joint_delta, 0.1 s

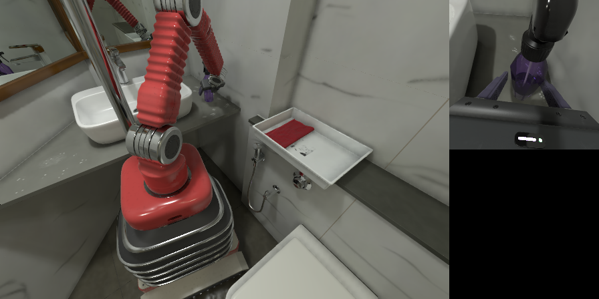R joints -47 31 112 -90 -31 -125, 367 576 23, -2 73 -68, 100 3 0, 88. Camera 59 -480 568, 27 67 -69, 93 -37 0

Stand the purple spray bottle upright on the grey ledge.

R517465523463490526500
